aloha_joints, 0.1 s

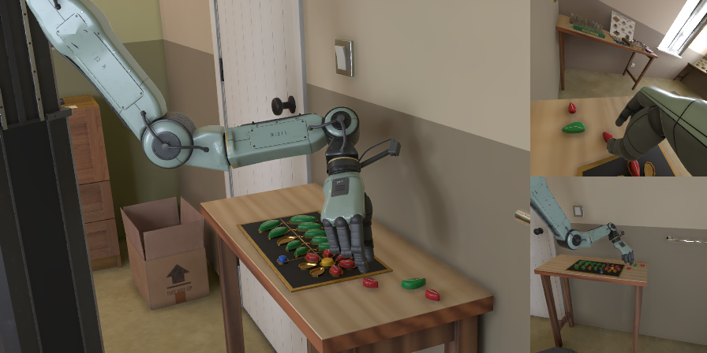R joints -36 26 71 -39 -97 108, 629 231 55, 21 7 -98, 30 -95 0, 16, tips 20 31 149, 20 81 150, 8 52 90, -13 48 80. Torso joints 726. Base. Camera 1219 -773 575, -60 74 -29, 79 61 -7
[-0.632, 0.449, 1.242, -0.682, -1.694, 1.888, 0.14, 0.020, 0.031, 0.149, 0.020, 0.081, 0.150, 0.008, 0.052, 0.090, -0.013, 0.048, 0.080, 0.726, 0.000, 0.000, 0.000]

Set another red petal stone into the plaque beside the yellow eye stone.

[-0.631, 0.548, 1.061, -0.653, -1.769, 2.051, 0.14, 0.020, 0.032, 0.148, 0.020, 0.080, 0.150, 0.008, 0.053, 0.090, -0.013, 0.048, 0.080, 0.726, 0.000, 0.000, 0.000]
